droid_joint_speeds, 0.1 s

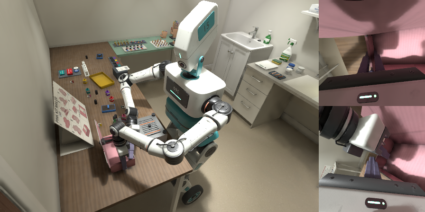R joints 59 39 -87 114 -146 26 -86, 457 68 84, 40 79 -47, 21 -58 -79, 0. L joints 78 11 -90 76 -106 94 -122, 501 68 29, 2 18 -98, -12 -98 -18, 16. Torso joints 308. Base. Camera 675 641 953, -43 -64 -64, -85 52 5

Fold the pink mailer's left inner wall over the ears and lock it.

[-0.12, 0.02, -0.03, -0.10, -0.08, -0.13, -0.05, 1.00, -0.01, -0.02, 0.00, -0.05, 0.00, -0.01, -0.02, 0.92, -0.002, 0.000, 0.000, 0.00]
